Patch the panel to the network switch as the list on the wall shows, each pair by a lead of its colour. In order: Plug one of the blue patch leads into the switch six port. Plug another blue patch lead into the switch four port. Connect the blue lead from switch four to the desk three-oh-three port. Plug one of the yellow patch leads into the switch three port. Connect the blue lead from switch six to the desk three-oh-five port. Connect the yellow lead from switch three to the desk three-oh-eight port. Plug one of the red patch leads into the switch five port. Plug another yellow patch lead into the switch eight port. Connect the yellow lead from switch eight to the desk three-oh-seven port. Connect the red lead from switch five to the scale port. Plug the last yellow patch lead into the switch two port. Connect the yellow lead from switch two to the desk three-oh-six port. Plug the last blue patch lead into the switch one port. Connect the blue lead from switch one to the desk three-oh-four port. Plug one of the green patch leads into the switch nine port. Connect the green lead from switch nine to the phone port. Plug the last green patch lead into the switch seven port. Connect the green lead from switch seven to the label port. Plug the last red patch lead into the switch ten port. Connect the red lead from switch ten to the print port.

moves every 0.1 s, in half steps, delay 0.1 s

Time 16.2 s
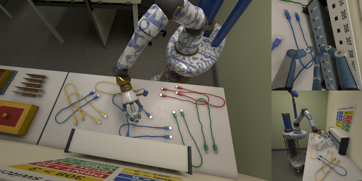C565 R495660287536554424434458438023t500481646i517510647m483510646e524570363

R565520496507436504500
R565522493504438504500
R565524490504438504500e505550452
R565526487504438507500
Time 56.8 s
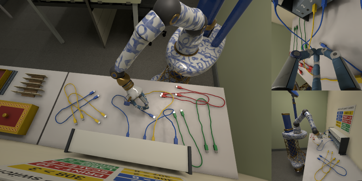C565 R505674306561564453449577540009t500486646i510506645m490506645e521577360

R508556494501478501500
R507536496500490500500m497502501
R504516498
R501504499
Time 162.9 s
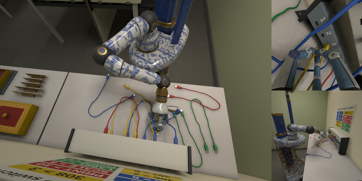C565 R521675276490553416411458484005t500486645i503501644m487509646e453618354

R503500489
hold
hold
R507496490494500500500
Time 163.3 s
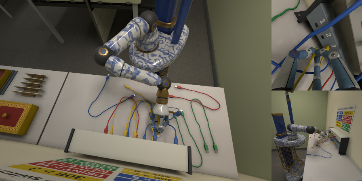C565 R521675274490553416411458484005t500486645i502501644m487509646e454618353

R514490480490502502500
R517488477489504503500
R515490478489504503500
R511492480490502502500
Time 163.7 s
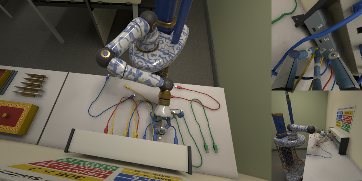C565 R524673270488547413411456489005t500486645i502501644m487509646e459620349

R505494480493502502500
R502498483
R500500483
hold
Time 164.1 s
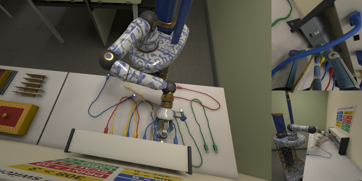C565 R525672266486544411411454492005t500486645i502501644m487509646e461620348

Rt500509496i491495494m513491493
Rt500510495i490494493m514490492
Rt500512494i488493491m516489490
Rt500513493i487493490m517489489
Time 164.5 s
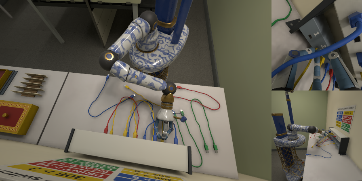C565 R525672265486544411411454491005t500486645i502501643m487509646e461620348

hold
R498500496t500517490i482490485m522486484
R498502490500502500500t500525484i474485475m531481474
R497504483500504500500i474485474m532480474
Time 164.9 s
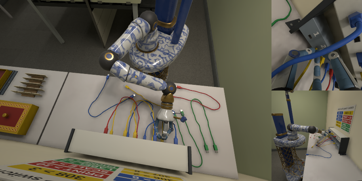C565 R525672265486544411411454492004t500487645i501501643m488509645e461620348

R495508479t500525484i474485474m531480474
R494510477
R495508479i474485475
R498506484
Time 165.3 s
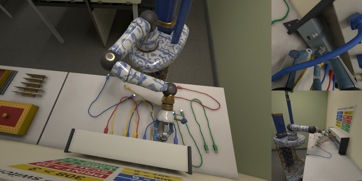C565 R525672263485543411411454493003t500487645i501500642m488508645e462621347

hold
R497508489
hold
hold
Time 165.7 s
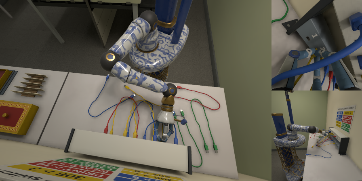C565 R525672262485543411411454493003t500487645i500500642m488508645e462621347

R498504493t500524485i476486477m531481475
R500500497t500515491i486492488m522486485
R500500500t500501499i505503500m506495497
Rt500493502i516509504m496501501
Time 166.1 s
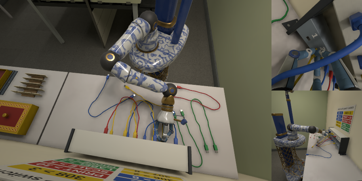C565 R525672263485543411411454493003t500487645i501500642m488509645e462621347

R500498503507500498500t500493502i518511505m495501501
R500496511514498494500t500493502m495501501
R500496517517498494500t500497501i506504502m496501501
R499494516515500495500t500499500i501501500m499500500
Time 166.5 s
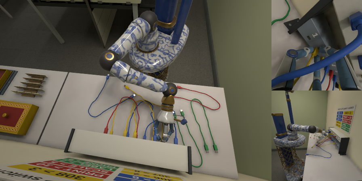C565 R525672264487550414410457489024t500479647i517510646m483510646e461618348

R500496508508500497500t500501500
hold
hold
R503490517
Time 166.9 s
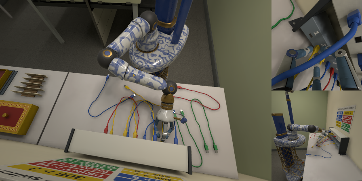C565 R525671266488554417409460487024t500480647i517510646m482510646e460617349

R505480535501498499500
R504472545500492494500
R504464551500484492500
R505454561501476487500
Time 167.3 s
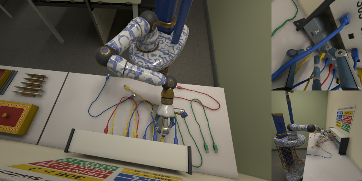C565 R526667273491555417409461484024t500480647i517510646m482510646e457615352

R504446568504468482500
R494448572512458479500
R487454571521452478500
R483462561524454481500
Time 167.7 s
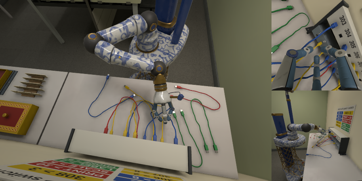C565 R527656289522559422413476457024t500480647i517510646m482510646e438605376

R481472551525458485500e477420597
R477476541527462490500e487454568
R474476536528460494500e482506541
R472478537530456498500e483540514
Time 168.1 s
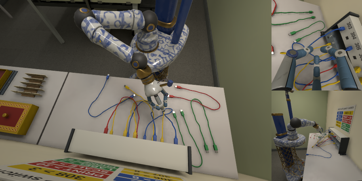C565 R524651300546567442426492433024t500480647i517510646m482510646e435594390

R473482543534452505500e489544492
R470484549536450509500e501534470
R466488550534446513500e510520457
R464492549531444516500e517504453
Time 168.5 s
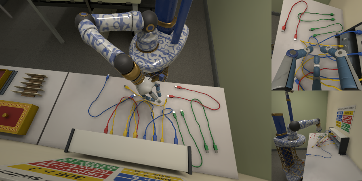C565 R518647311558578478453509412024t500480647i517510646m482510646e433602390

R463500545529444516500e520498453
R460508542527442515500e523498450
R458518538526442514500e524504449
R460526533526442514500e529508444
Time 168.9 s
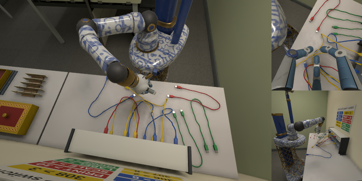C565 R509647323549585518491526404024t500480647i517510646m482510646e436603380

R460534528529442514500e538488443
R461540523530444515500e548462444
R465540519530446518500e560454441
R465542516529446522500e568458438
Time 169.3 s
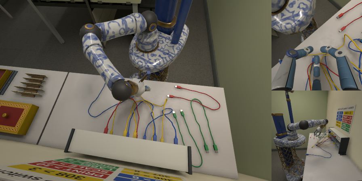C565 R500654330526581552528545415024t500480647i517510646m482510646e444600369

R466546515523448528500e574458440
R468548516518446531500e578456447
R471550516511446532500e580458455
R473554516504448534500e581460462
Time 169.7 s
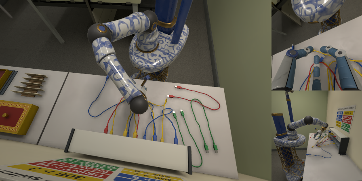C565 R490665335481569569548568445024t500480647i517510646m482510646e463589354

R475560517495450531500e570468470
R479564516488454524500
R486554512488464516500
R493534507490478507500
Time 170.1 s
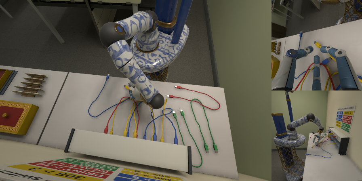C565 R484678338447564556549577459024t500480647i517510646m482510646e473586349

R496516504
R499504501
hold
hold
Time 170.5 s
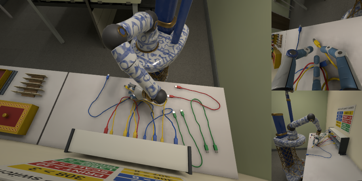C565 R483682339440564548551577460024t500480647i517510646m482510646e475586348

R486508514
R472516529499504501500
R471518527
R478520520500502500500
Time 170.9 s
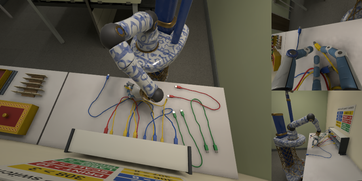C565 R478685344441564548549577459024t500480647i517510646m482510646e472586350

R486520514
R492518509
R497512503
Ri500501501
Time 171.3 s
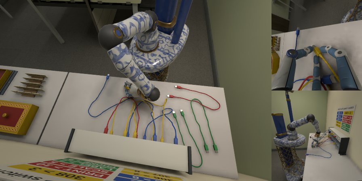C565 R477689346441564549549577459023t500480647i517508646m482508646e471588350

hold
Rt500503500i499502502m502502501
Rt500506500i497501501m504501501
Ri496500501
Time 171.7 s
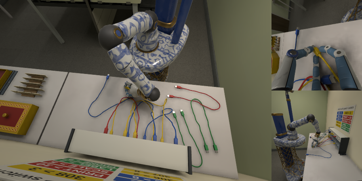C565 R477689346441564549549577459019t500483647i516506646m484507646e471588349

Rt500506500i495500501m505500501
Rt500506499i500503500m500503500
Rt500506500
Rt500502498i495500498m505500498
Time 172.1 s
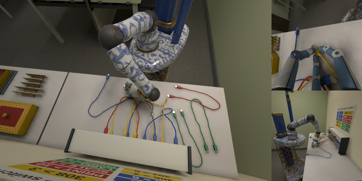C565 R477689346441564549549577459013t500489647i514506647m485506647e471588349

Rt500505497i490497497m510497497
R501500499
R500492500i490496496m510497497
R500482500t500505497i489496494m510496495e495490509
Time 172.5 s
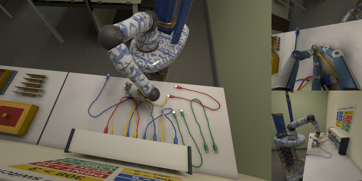C565 R477688346441564549549577459009t500492645i513505647m487505646e471588350

R500474500i487495493m511496494
R500472500t500505497i486495493m513495493
R500476500i486495493
R500482500
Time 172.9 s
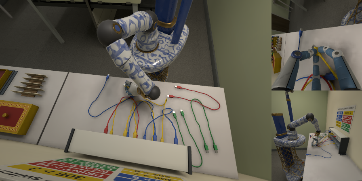C565 R477683346441564549549576459007t500493644i513505646m487505646e470585352

R500490500
R500496500m514496493
hold
hold
R501482501499480501500t500506497i483494491m516495492
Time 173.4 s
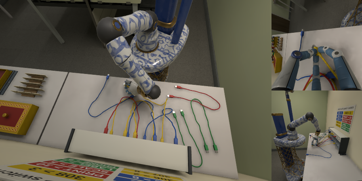C565 R477681346441564549549577459007t500493644i513505646m487505646e470583353

R504462498500458503500t500509495i480492488m519493489
R514452483500448503500i479491488m520493488e526458514
R523448461499442504500e531458514
R531444447499440504500m520493488e536456515
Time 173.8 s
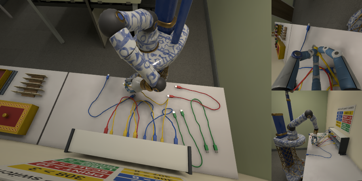C565 R478675344429564531558577473006t500493644i513505646m487504646e474576355

R538440434497436503500e536454520
R538440431497436503500e527454526
R538444431497436503500e520456534
R538446428496434502500i479492487e512458539
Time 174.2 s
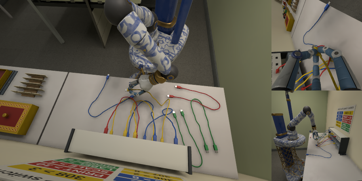C565 R486660326423562488562578505006t500493644i513504646m487504646e483563361

R537450427496434502500m521494488e504460545
R537454424496436502500e495464548
R537456421494436500500e487470551
R537460419494434500500e477476550
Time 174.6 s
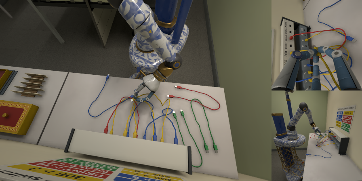C565 R495649308437560451552579532006t500493644i513504646m487504646e482555372

R534468419496434499500e470486543
R529476417497436497500e460498533
R522486419496442496500t500508496
R508506425496452496500
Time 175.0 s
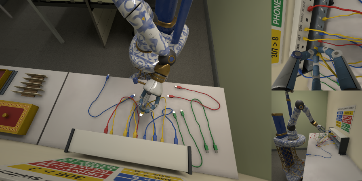C565 R503643289468559426532580550006t500493644i513504646m487504646e475555378

R497522434497460497500
R490526449497472497500
R491520466497482497500
R494512483
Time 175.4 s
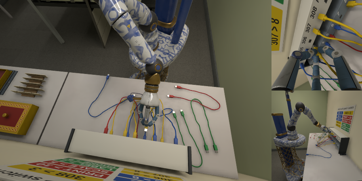C565 R504646277488558420519581556006t500494644i513504646m487505646e468561376

hold
hold
hold
R496498490503498500500
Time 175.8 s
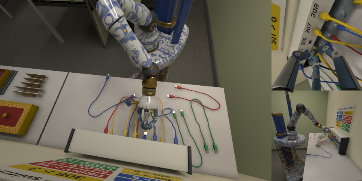C565 R504647275491558419518581556006t500494644i513504646m487505646e465563375

R492496479506498500500i478493487m522495488
R494494477
R495496482
R497498486
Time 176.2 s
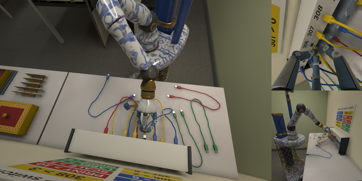C565 R502647271492560420518580558006t500494644i513505646m487505646e467563374

R497500486t500507496
hold
hold
R499500499t500506497
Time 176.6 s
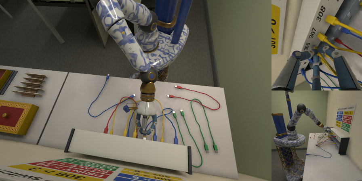C565 R502647269492560420517580558006t500494644i513505646m488505646e467563373

hold
Rt500509495i474491483m525492484
R500498494503504500500t500518488i465485471m534486473
R500498492504506498500t500519487i463484469m536485471
R498500487m536485471
R497504483503502500500t500517488m536485470e498512487
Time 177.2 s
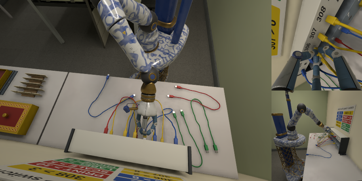C565 R502646268491561421519579559004t500496643i512505646m488505645e469562372

R498508482i463484468e498514484
R498510479t500516489m535485471
R495508482t500519487i466481471m533482473
R494506483
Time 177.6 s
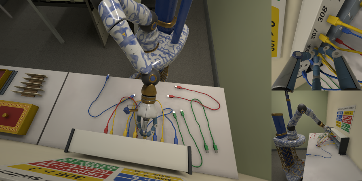C565 R502647267490562422520578559004t500497642i512506646m488506645e469564371

hold
R497508486
hold
hold
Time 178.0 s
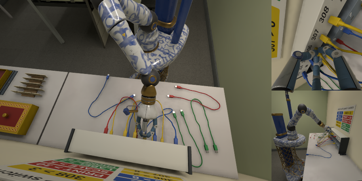C565 R502646266490562422519578559003t500497642i512505646m488506645e469564371

R497506494t500514490i473486480m526486481
R499502499t500505497i490495495m510495495
R499502499t500500499i500501500m500501500
R499500499t500499500i501501500m499501500
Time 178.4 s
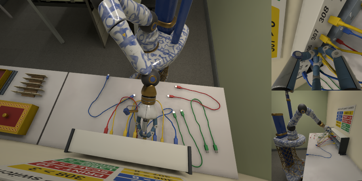C565 R502646266490562422520578559005t500496642i513505646m487506646e469563371

R499500504499498499500t500498500i501501500m499501500
R500498511497498500500t500498500i501501500m499501500
R500496517497496500500t500492501i504503500m497503500
R500494517497496500500t500490503i503503500m497504500
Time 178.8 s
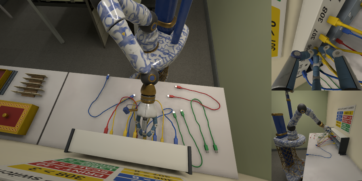C565 R502646268492560421519579558012t500492643i515506647m484508646e468563373

R502496510499498501500t500490503i502503500
R500498503t500493502m500501500
Rt500496501
Ri500501500
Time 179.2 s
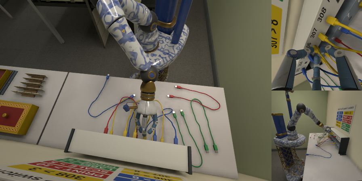C565 R502645269492560420518579558023t500482646i517509647m482510646e467562374

R500498503t500499501
R503486514
R505470527500502500500
R506458539503506500500
R504456548503512500500
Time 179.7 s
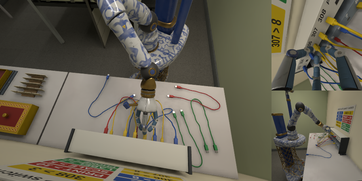C565 R503641274491560421518579558023t500481647i517510647m483510646e471556380

R487466560506522500500e548448557
R463482567510530501500e548456554
R438512562511534503500e528474535
R418540554510534501500e499496513
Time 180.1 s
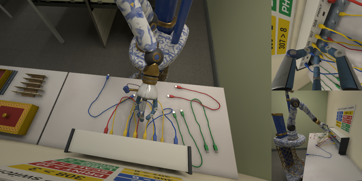C565 R499635286479563425527577558023t500481647i517510647m483510646e479547390

R406554549510534498500e480508500
R405556547510534498500e472514495
R406556546510532498500e467518491
R408556544510532498500e464522491
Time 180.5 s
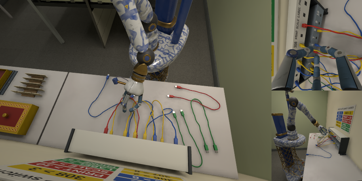C565 R479646297462568437541573554023t500481647i517510647m483510646e476548391

R408556544510532498500e460526489
R409558543511532497500e456530488
R419560536508530497500e456536483
R430564527506528497500e456544477
